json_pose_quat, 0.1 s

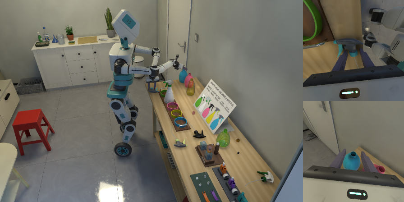R 660 189 167, 51 64 -58, 78 -62 0, 61. L 319 1 18, -7 25 -97, -97 -25 1, 50. Base. Camera 439 -1979 1239, -5 82 -57, 100 5 -2
{"right": {"position": [0.660, 0.189, 0.167], "rotation": [0.200, -0.800, -0.385, -0.415], "gripper": 0.061}, "left": {"position": [0.319, 0.001, 0.018], "rotation": [0.078, -0.784, 0.607, 0.106], "gripper": 0.050}, "base": [0.000, 0.000, 0.000]}

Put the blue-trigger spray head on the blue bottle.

{"right": {"position": [0.665, 0.195, 0.162]}, "left": {"position": [0.319, 0.001, 0.019], "rotation": [0.078, -0.784, 0.607, 0.104]}}
